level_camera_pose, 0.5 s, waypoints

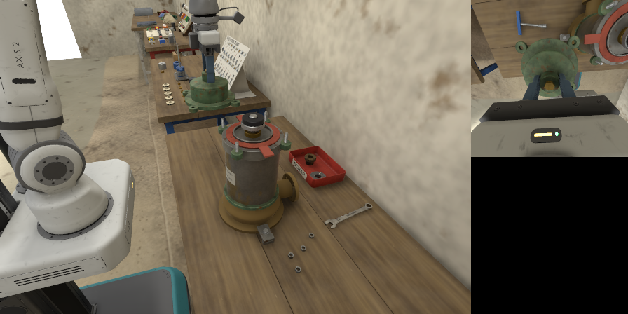R -80 225 723, -1 100 0, 30 1 -95, 38. Base. Camera 582, -1 58 82, 100 2 0
R480556431499600500530501405038 B500500500

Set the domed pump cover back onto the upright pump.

R501537401499600501530501405000
